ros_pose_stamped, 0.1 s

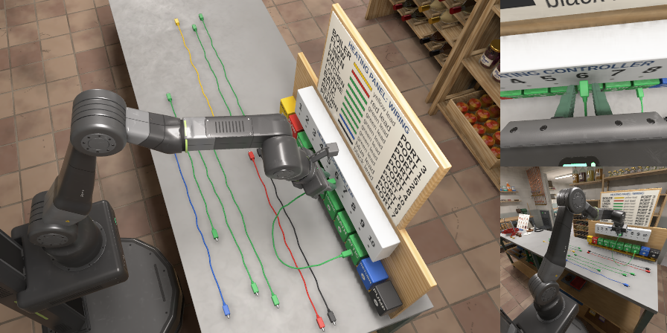R 745 -185 225, 61 -1 -79, -2 -100 0, 26. Base. Camera 377 -622 1178, 18 49 -85, 94 -35 0
pose: {position: {x: 0.7445, y: -0.1854, z: 0.2251}, orientation: {x: 0.946, y: -0.008, z: 0.324, w: 0.002}}
gripper: {position: 0.0258}
base: {forward: 0.0000, left: 0.0000, turn_left: 0.000}

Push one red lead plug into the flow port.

pose: {position: {x: 0.7379, y: -0.1858, z: 0.2346}, orientation: {x: 0.946, y: -0.008, z: 0.325, w: 0.002}}
base: {forward: -0.0001, left: 0.0000, turn_left: 0.000}
